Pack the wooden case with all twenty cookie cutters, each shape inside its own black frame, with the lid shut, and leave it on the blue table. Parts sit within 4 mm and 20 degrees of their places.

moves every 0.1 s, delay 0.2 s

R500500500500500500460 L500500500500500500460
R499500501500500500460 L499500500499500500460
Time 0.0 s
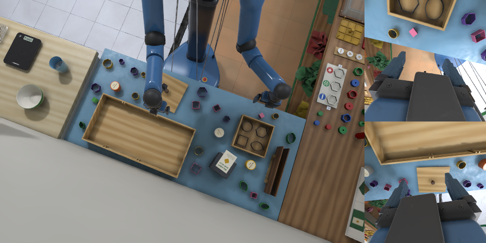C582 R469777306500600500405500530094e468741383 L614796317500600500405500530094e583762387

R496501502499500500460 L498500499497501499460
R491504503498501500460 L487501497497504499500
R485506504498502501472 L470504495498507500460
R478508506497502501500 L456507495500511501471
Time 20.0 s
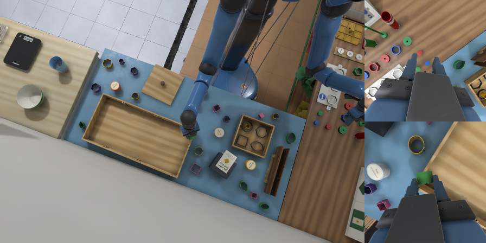C582 R514815275510596475408500462039e536780362 L723783288519590460408502462041e684784363

R526501500507483505500
R525502500507483505500
R525502499507483505500
R525502499506483506500
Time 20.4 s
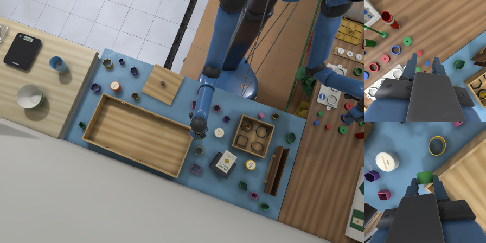C582 R526815275508599489421500439039e540777356 L723783288519590460408502462041e684784363

R524502499505483507500
R524502499505483507500
R524502498504484507500
R524502498504484507500
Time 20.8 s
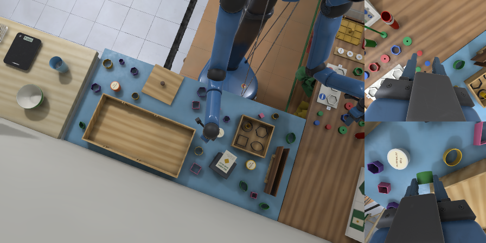C582 R537816274500600500440500420039e547775352 L723783288519590460408502462041e684784363

R524502498504483508500
R523501498503483508500
R523501497502483508500
R524502497502483508500
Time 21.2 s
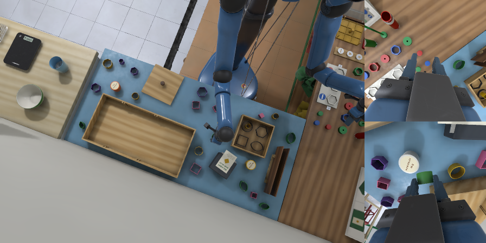C582 R548817273488599505462500407039e554773349 L723783288519590460408502462041e684784363

R524502497501483508500
R524501497500483508500
R524501497500483509500
R524501496500483509500
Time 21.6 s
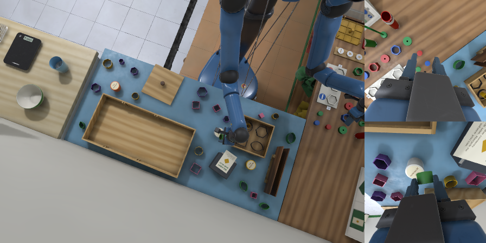C582 R558818272475597503488500401039e562772349 L723783288519590460408502462041e684784363

R524501495499483508500
R525501495498483508500
R525501495498483508500
R524501495497483508500
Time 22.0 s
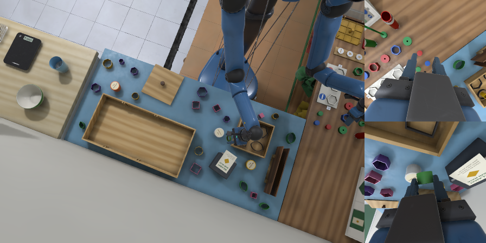C582 R569818270463593494514500401039e570772350 L723783288519590460408502462041e684784363

R525501495497483508500
R525502495496483508500
R525502495496483508500
R526502495495483507500
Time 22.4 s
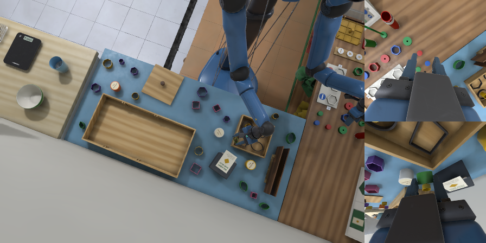C582 R580819268454587480539500408039e577773353 L723783288519590460408502462041e684784363

R526502494495483507500
R526502494494483507500
R527503494494483506500
R527503495494483505500
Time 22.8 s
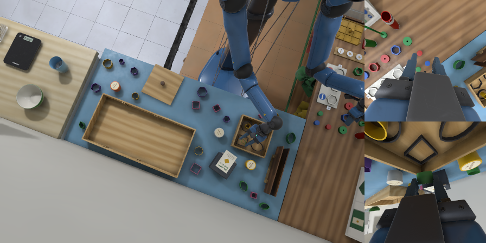C582 R591820265452579462562500421039e582775358 L723783288519590460408502462041e684784363

R527503495493483505500
R527503494492483505500
R527503494493483504500
R525502495494485503500
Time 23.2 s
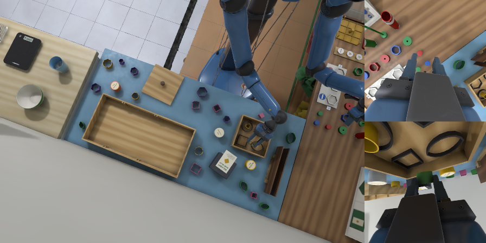C582 R603821262458571443580500440039e585777363 L723783288519590460408502462041e684784363

R521501497494487503500
R514501498495491502500
R508501499497495500500
R504500499499498500500
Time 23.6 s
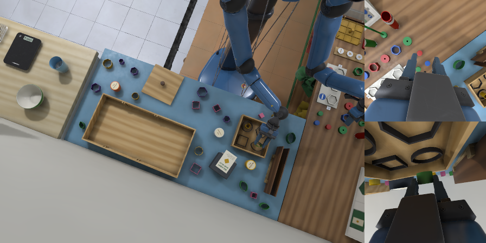C582 R614823260468562428592500460039e586779367 L723783288519590460408502462041e684784363

R501499500500499500500
R500499500
hold
hold
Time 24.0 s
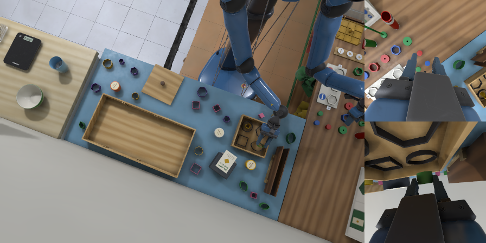C582 R617823260472560425594500465039e586779368 L723783288519590460408502462041e684784363

hold
R499499500
hold
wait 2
R499510499501501501500
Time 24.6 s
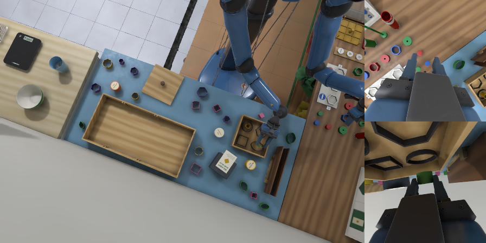C582 R616823260472560425594499465039e585780368 L723783288519590460408502462041e684784363

R498518498
R498516498
R499512500501500500500
R500511501
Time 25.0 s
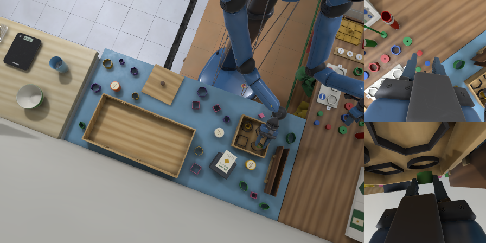C582 R616828259471560426593501464039e586778366 L723783288519590460408502462041e684784363

R500512501
R501509500
R501505500
R500502500
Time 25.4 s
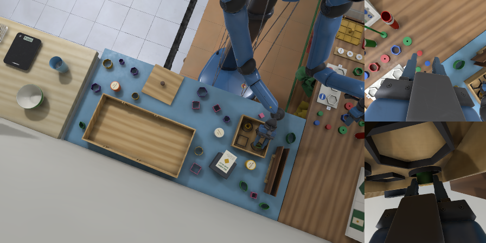C582 R616833259470561426593501464039e587777365 L723783288519590460408502462041e684784363

hold
hold
R499500500500500500512
hold
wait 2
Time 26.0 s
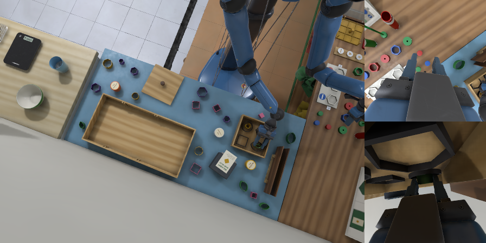C582 R616834259471561426593501464039e587777365 L723783288519590460408502462041e684784363

hold
hold
R501496500 L497501501500500500508
R501490501 L493503502500501500500
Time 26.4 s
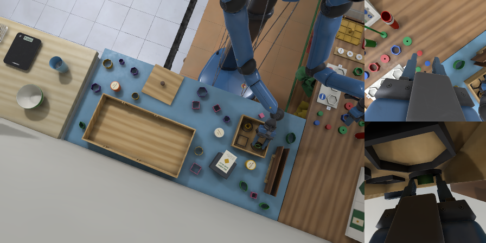C582 R616834259471561426593501464051e587777365 L723783288519590460408502462041e684784363

R498482502500501500500 L486508503501503500500
R493471504501502500500 L477514505502504501500
R483472510502507499500 L468519507503505501500
R468486520504513498500 L461524509504506502500
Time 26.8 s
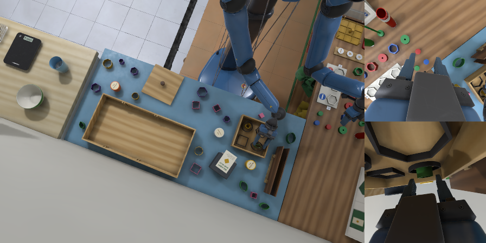C582 R615828259470561427593501463051e587778366 L719786289517590461407502464049e682785365

R459496526505517497490 L456526510505507502500
R456500528505519497500 L455527510506507502500
R457502528505519497500 L455528511507507503500
R457502528505519496500 L455528511507508503500
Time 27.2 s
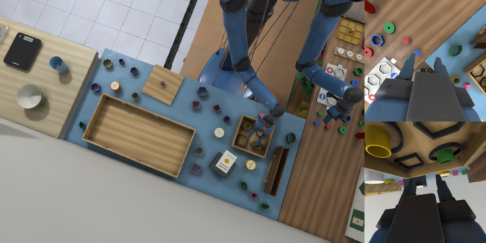C582 R601822268459567438584500445051e581783371 L701797293512593466404502473049e674790372

R457502528505520496500 L456527511508508502500
R458502529505520496500 L456527511508507502500
R458501529504519495500 L456528511508507502500
R458501529504519495500 L456527511509508502500
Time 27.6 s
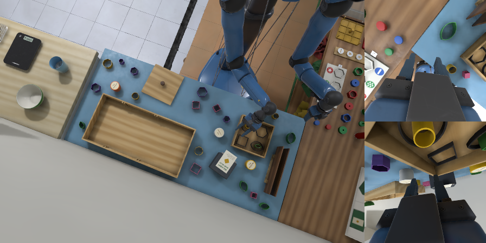C582 R583823281448574456565500424041e574787375 L682809298505597476401502485049e667793379

R458501528504519495500 L456526511509507502500
R458502528503519495500 L456527511509507502500
R459502528502519495500 L460525510509507501500
R460502528502519494500 L466521509508506501500
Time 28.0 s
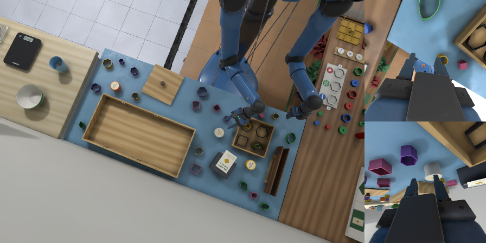C582 R565823293445580475542500409041e567790380 L662821303501599488400501496049e662794383

R460502528502519494500 L475515507506504501500
R460502528502519494500 L484509505503503501500
R461502528500518494500 L491505503
R462501526498518494500 L497502501501501500500
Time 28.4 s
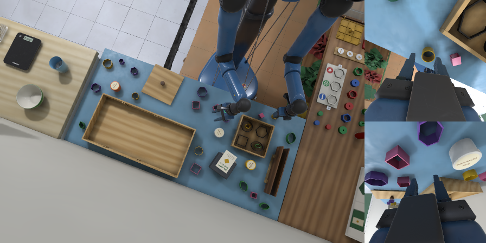C582 R547824306449586493514500401041e560793385 L648830306500600499400500504049e659794383

R463501526497518494500
R463502525496518494500 L500499500
R462502525496517495500
R461501526496517495500
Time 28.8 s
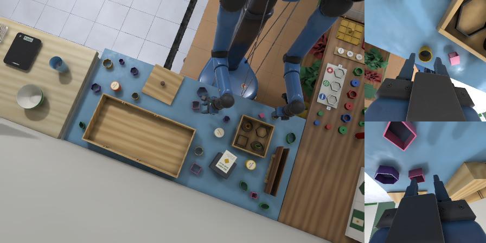C582 R530825318457590503487496401041e555794392 L647831307500600500400500505049e659794383

R461501526496518495500
R461501526496518495500
R461502526497518495500
R461502526497518495500
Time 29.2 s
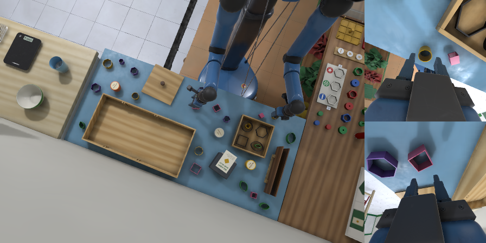C582 R513826329467594507460492409041e552795398 L647831307500600500400500505049e659794383

R461501525497518495500
R461501525496518496500
R461501525496518496500
R461501526496518496500
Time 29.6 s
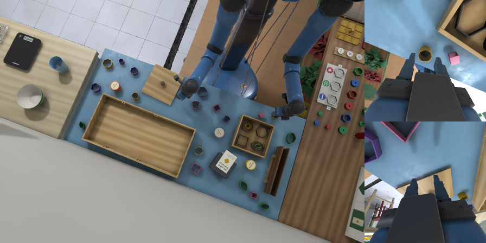C582 R496826341477597509436492424041e549795400 L647831307500600500400500505049e659794383

R460501526496518496500
R460501525497518496500
R460501524497518495500
R461501524496518495500
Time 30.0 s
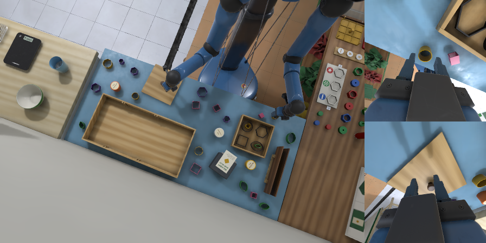C582 R478827352487599508417493445041e543795399 L647831307500600500400500505049e659794383

R462501524496518495500
R462501524496518495500
R461500524496518496500
R461500524495518498500
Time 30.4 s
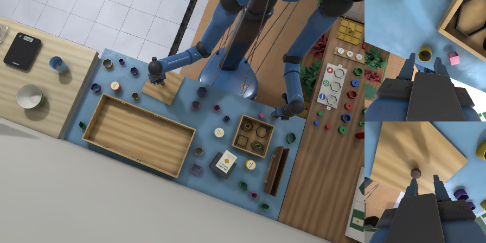C582 R461828363497600504405499470041e532792397 L647831307500600500400500505049e659794383

R461501523494518500500
R460501523494518501500
R460500523494518501500
R459500523494518501500
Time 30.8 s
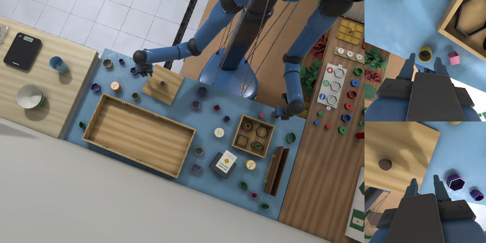C582 R443829373501600496400501498041e519788398 L647831307500600500400500505049e659794383

R459501524494518501500
R459501524494518502500
R459501524494519503500
R459501523494519503500
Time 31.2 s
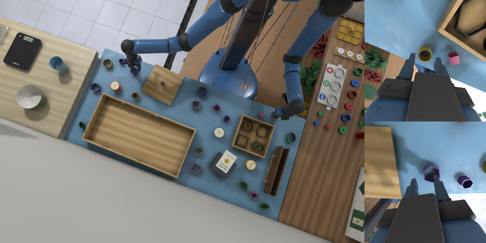C582 R425829384498599487403501526041e507782402 L647831307500600500400500505049e659794383

R461501522495517503500
R465501520496515503500
R474501515497511503500
R483500510498507503500
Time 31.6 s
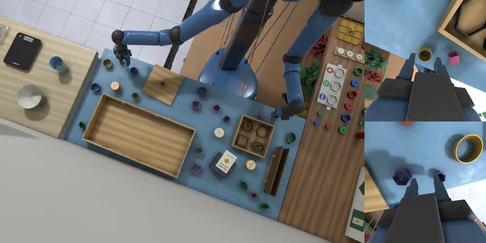C582 R408830394490597480414501551041e495774407 L647831307500600500400500505049e659794383

R491500505499504502500
hold
hold
R500500500
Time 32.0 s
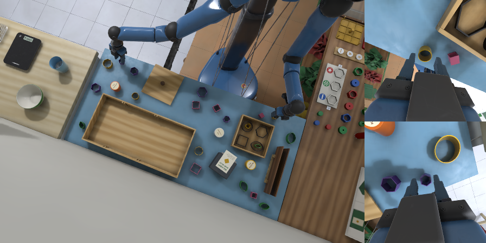C582 R401830398485597479419500559041e490769410 L647831307500600500400500505049e659794383

hold
hold
L500504499500499500500
L500509499
L500514499
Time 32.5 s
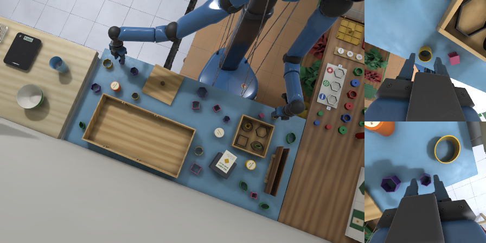C582 R401830398485597479419500559041e490769410 L647831307500600500400500505049e659794383

L500516500
L500511500
L500505500
L500502500
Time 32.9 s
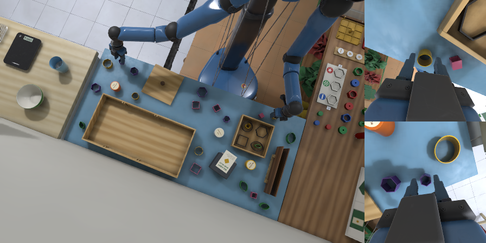C582 R401830398485597479419500559041e490769410 L647837306500600501400500504049e659794384

hold
hold
L500499500499500500460
L500499500499500500460
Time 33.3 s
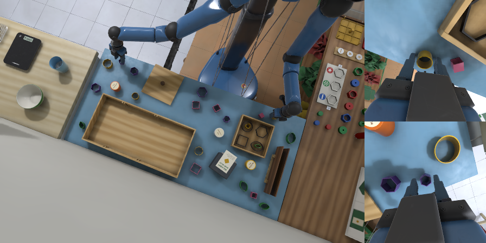C582 R401830398485597479419500559041e490769410 L647838306500600500400500504049e659794384

L500500500500500500460
hold
L501500500500500500460
L501500500500500500490
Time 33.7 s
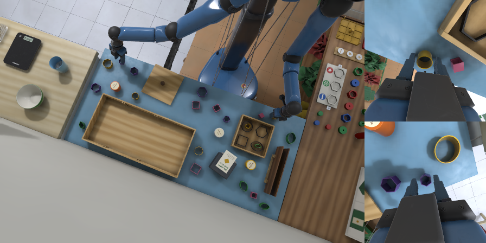C582 R401830398485597479419500559041e490769410 L647838306500600500400500504046e659794384

L500499500500500500490
L499495500500500500490
L498489499
L492481497500502500500
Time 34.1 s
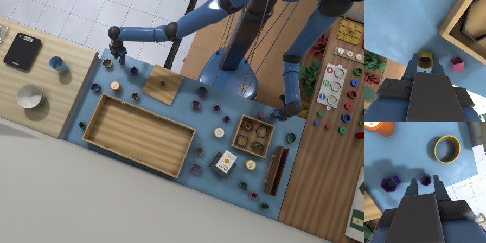C582 R401830398485597479419500559041e490769410 L647838306500600500400500504036e659794384

L483475494499504500500
L471473489496506501500
L462474485494508502500
L456483484498509501500
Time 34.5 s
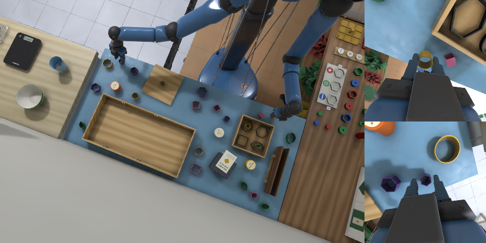C582 R401830398485597479419500559041e490769410 L643830305500600499400500507036e658793381

L452493483502510500500
L451500483504511499500
L453503484504510499500
L459505487502509500500
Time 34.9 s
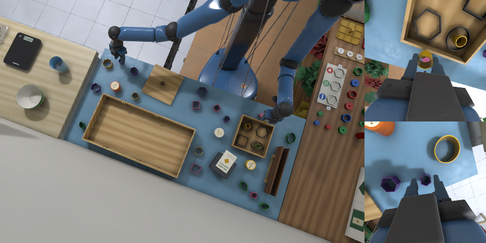C582 R401830398484596479419500559041e490769410 L624823298499600496402500521036e650790372

L467505489501507500500
L478504492500505500500
L487502495499503501500
L494501498
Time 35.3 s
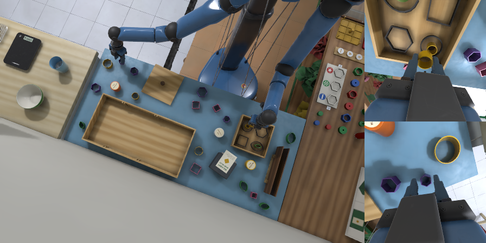C582 R401830398485597479419500559041e490769410 L606825292500600501406500534036e641783361

hold
hold
R501504500 L501505501
R502509501 L501511501
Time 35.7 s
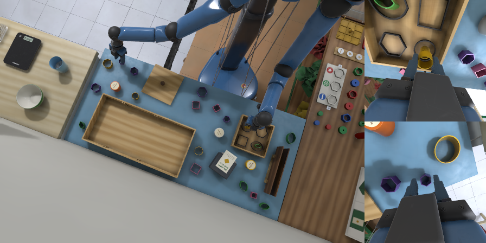C582 R401830398485597479419500559041e490769410 L602825290500600500407500536036e639782360

R501513501 L501514501
R500515500 L501515500
R500511500 L500515500
R501505500 L500515500
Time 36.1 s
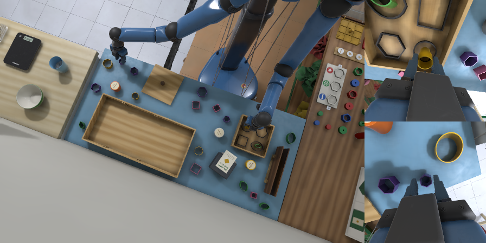C582 R401834398485597479419500559041e490770410 L602829291500600500407500536036e639782361

L500510500
R500500500 L501505500
hold
hold
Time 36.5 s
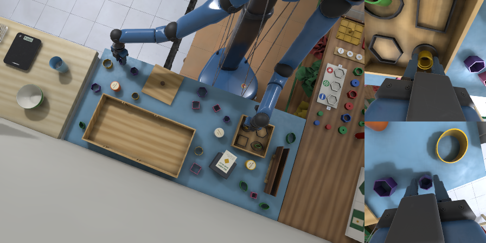C582 R401837398485597479419500559041e490769410 L602835291500600500407500536036e640783361

hold
R500500500500501500460 L500500500500500499512
hold
hold
hold
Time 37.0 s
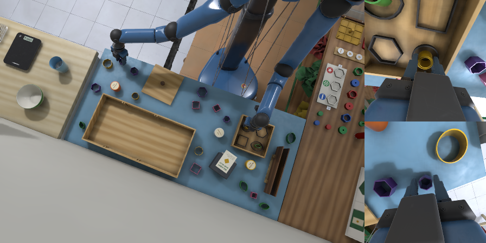C582 R401837398484597479419500559041e490769410 L602836291500600500407500536036e640783361

hold
hold
hold
hold
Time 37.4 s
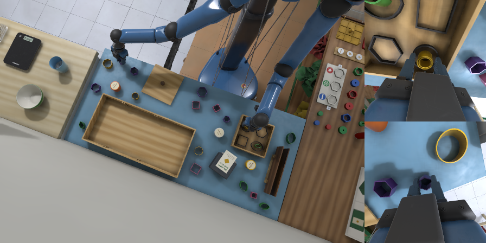C582 R401837398484597479420500559029e490769410 L602836291500600500407500536048e640783361

R501497500 L500496500
R502491500 L500490500
R507485497500499499500 L503481501
R516479491500498500500 L508470502500498501500
R529478485500497500500 L522472505499495501500
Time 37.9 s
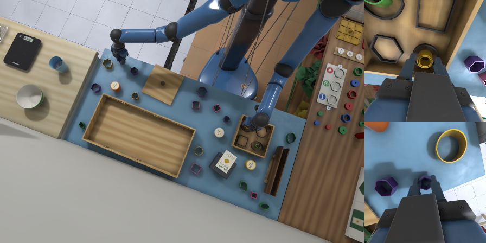C582 R402836398484597479420500559029e490770410 L602834291500600500407500536048e639783361

R541481480500496500500 L541485508499491501500
R547487476500495499500 L552495510499488501500
R550493474500494499500 L555498510498487501500
R550497474500495499500 L555499511497487500500
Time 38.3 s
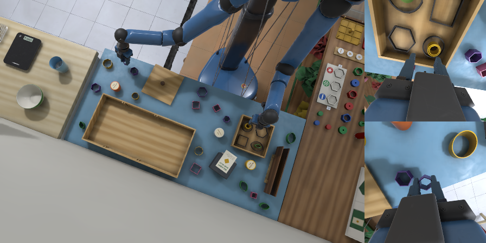C582 R413827392485597479417499556029e502779408 L612824293499600498404500529048e644785364

R550499474500495499500 L555500511497487500500
R550500474500495499500 L554499511498487500500
R550499474499495500500 L554499511498487500500
R550499474499494500500 L552499510498487500500
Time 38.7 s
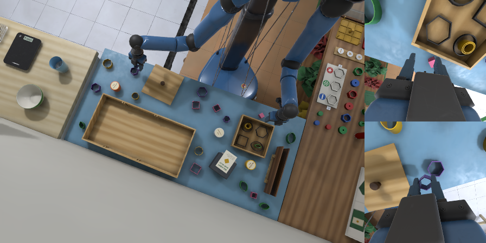C582 R435824380487597478413499549029e519789404 L636823297498600494400499509048e655791374

R550499474500494499500 L548499509498488499500
R550499474500495499500 L538500507499491499500
R550499474500495499500 L525500505500495499500
R549499474499495499500 L513500502500497499500
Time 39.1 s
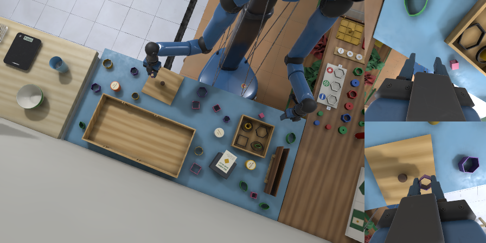C582 R457824369489597477409499542029e535794404 L659822301499600490401498490048e661793381

R549500473499495499500 L504500501
R549500474500495500500
R550499474500494500500 L500499500500500500500
R550499474499494499500
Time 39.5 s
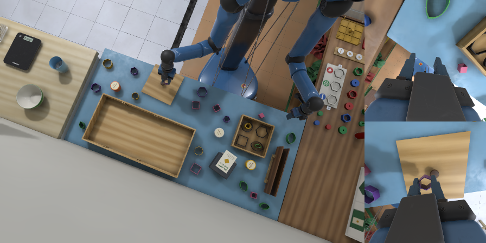C582 R479823357491597476407500536029e549796407 L666823303500599490401499485048e663794383

R550500474499495499500 L500500500
R549500474500495499500
R549499473500495499500
R550499473499495499500
